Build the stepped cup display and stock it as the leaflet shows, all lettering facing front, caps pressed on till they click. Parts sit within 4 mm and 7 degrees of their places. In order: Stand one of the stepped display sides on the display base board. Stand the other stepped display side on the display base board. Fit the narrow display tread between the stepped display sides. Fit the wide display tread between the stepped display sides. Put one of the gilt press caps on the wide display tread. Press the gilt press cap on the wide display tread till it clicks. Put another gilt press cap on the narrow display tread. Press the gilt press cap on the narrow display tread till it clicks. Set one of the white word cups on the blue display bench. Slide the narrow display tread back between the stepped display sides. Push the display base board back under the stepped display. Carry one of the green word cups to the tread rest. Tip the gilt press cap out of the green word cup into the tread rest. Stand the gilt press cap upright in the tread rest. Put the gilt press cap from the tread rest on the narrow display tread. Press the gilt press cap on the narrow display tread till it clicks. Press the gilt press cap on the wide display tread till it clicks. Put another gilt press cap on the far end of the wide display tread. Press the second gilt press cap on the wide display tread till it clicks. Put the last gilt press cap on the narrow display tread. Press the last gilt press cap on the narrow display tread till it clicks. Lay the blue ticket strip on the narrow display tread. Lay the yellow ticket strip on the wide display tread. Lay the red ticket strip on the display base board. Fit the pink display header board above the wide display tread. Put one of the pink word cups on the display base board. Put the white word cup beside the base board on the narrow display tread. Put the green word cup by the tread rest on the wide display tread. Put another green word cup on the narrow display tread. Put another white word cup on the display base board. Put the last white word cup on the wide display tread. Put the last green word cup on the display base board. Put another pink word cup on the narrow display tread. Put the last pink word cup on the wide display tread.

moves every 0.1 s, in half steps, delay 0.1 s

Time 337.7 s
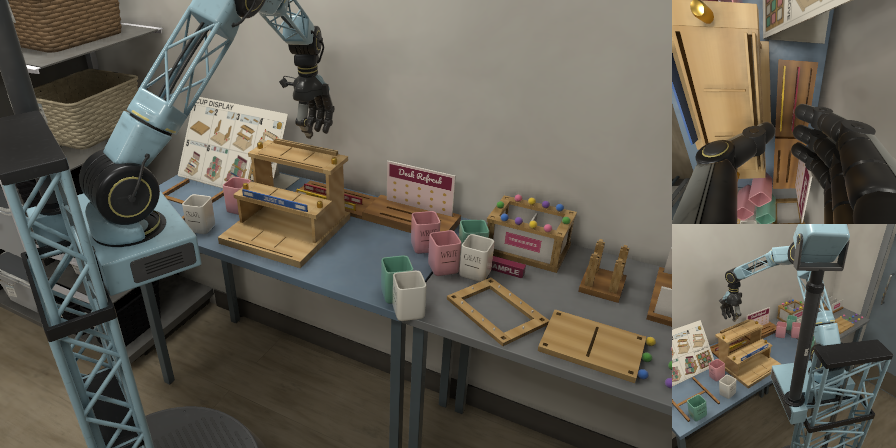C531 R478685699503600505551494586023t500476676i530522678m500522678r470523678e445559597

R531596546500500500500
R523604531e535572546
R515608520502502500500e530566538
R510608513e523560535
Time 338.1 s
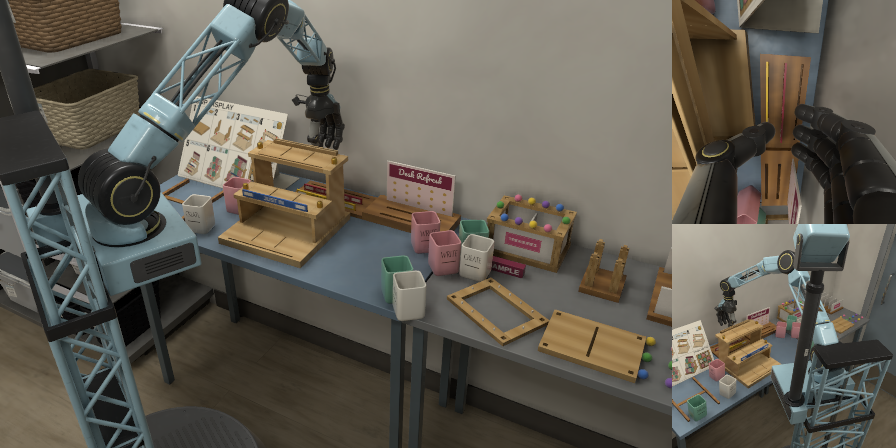C531 R485708709502600504552495586023t500476676i530522678m500522678r470523678e455579612

R503592506e516548528
R498570502
R500554498
R500554498
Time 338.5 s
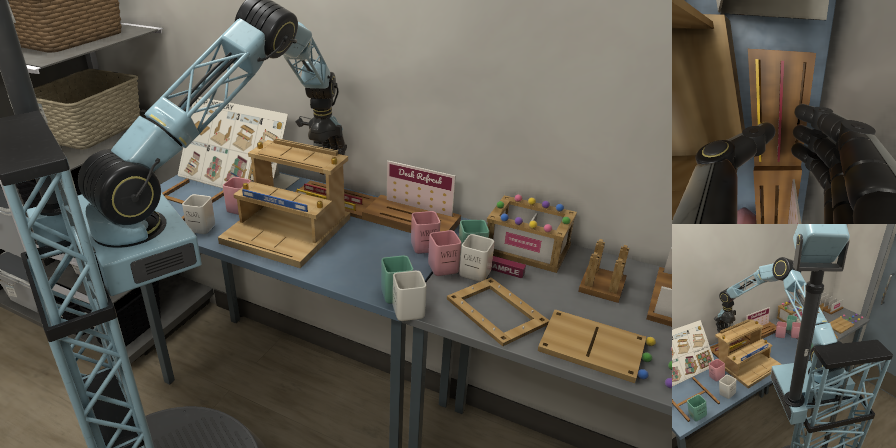C531 R486724710502600505552495585023t500476676i530522678m500522678r470523678e458587617

R500552498500500500500
R498544500
R500530498
R500518498
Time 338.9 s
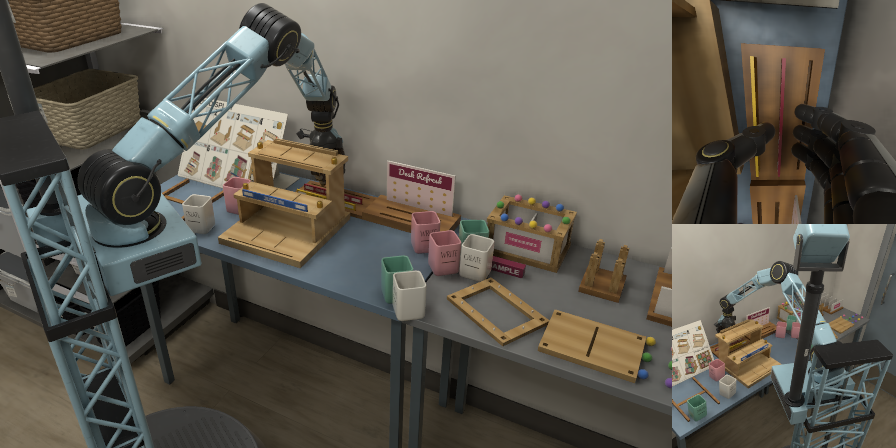C531 R486733710502600504552495585023t500476676i530522678m500522678r470523678e459592620

R500508500
R498504500
hold
R500500498
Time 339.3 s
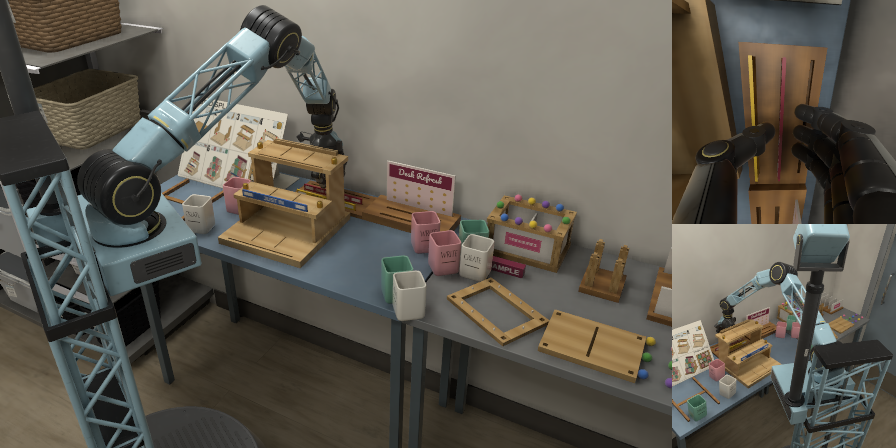C531 R486734710502600505552495585023t500476676i530522678m500522678r470523678e459593620

hold
hold
R498518500t500503500i500498500m500498500r500497500
R496538499t500506500i500495500m500495500r500495500
R496546499r500495500
